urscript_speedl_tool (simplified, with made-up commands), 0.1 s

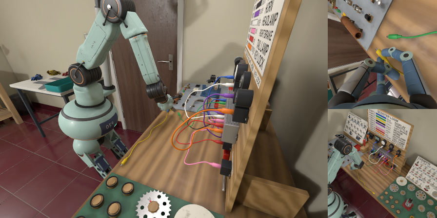R 26 433 793, 29 74 61, -27 67 -69, 18, tips 0 28 101, 11 0 142, -11 1 143. Base. Camera 1305, -2 48 88, 100 4 0

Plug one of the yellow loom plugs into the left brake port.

speedl(in_tool([0.180, -0.037, -0.064, -0.67, 0.79, 0.60]), a=5)
rq_move(250)
set_thumb([0.000, 0.000, 0.000])
set_index([0.000, 0.000, 0.000])
set_middle([0.000, 0.000, 0.000])
set_base([0.000, 0.000, 0.00])
